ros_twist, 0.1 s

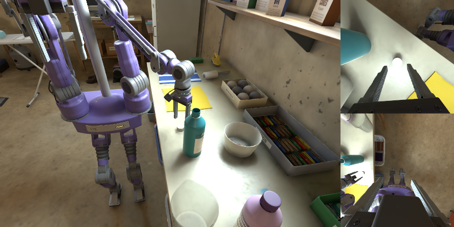R 348 30 436, 0 0 -100, 0 -100 0, 80. L 205 381 67, 0 0 -100, -78 -62 0, 55. Camera 842 224 596, -79 13 -61, 16 99 0

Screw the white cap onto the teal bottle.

right_twist: {linear: {x: 0.000, y: 0.000, z: 0.000}, angular: {x: 0.00, y: 0.00, z: 0.00}}
right_gripper: {position: 0.080}
left_twist: {linear: {x: 0.000, y: 0.000, z: 0.000}, angular: {x: 0.00, y: 0.00, z: 0.00}}
left_gripper: {position: 0.055}
